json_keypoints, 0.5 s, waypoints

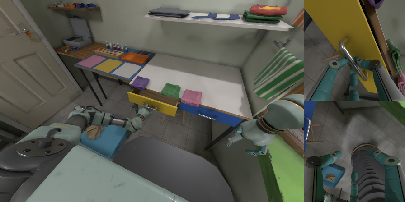R 394 -265 861, 0 0 -100, -100 0 0, 72, tips 0 -44 146, 38 22 147, -38 22 147. L 573 248 665, 95 -1 -32, 32 0 95, 0, tips 0 5 145, 5 -5 146, -5 -5 146. Base. Head 22 48. Camera 100 30 1322, 62 25 -75, 37 -93 0
{"right": {"points": [393.7, -265.2, 980.6, 439.8, -265.4, 860.7, 348.2, -265.0, 860.5], "thumb": [0.0, -44.0, 146.2], "index": [37.9, 22.0, 146.7], "middle": [-37.6, 21.8, 146.7]}, "left": {"points": [459.1, 248.4, 703.8, 575.9, 247.6, 674.6, 569.4, 247.7, 655.7], "thumb": [0.0, 5.4, 145.3], "index": [5.1, -5.3, 145.8], "middle": [-5.1, -5.2, 145.7]}, "base": [0.0, 0.0, 0.000], "head": [0.383, 0.837]}

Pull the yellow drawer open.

{"right": {"points": [393.0, -265.3, 980.5, 439.2, -265.5, 860.6, 347.2, -265.1, 860.5], "thumb": [0.0, -44.2, 146.2], "index": [38.5, 22.3, 146.4], "middle": [-37.6, 21.6, 146.7]}, "left": {"points": [323.1, 252.9, 722.2, 440.5, 251.6, 687.9, 418.5, 251.8, 645.7], "thumb": [0.0, -17.1, 130.1], "index": [-21.7, 12.1, 121.7], "middle": [21.7, 12.1, 121.6]}, "base": [0.1, 0.0, 0.000], "head": [0.381, 0.838]}
